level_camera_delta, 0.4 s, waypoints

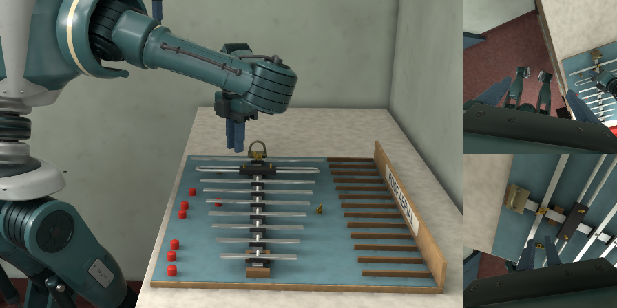R 10 483 1380, 0 100 0, 56 1 -83, 20. L -226 227 1535, 0 100 0, 82 0 -57, 110. Base. Camera 564, 0 34 94, 100 0 0

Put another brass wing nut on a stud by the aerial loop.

R480505495500429500500 B500500500
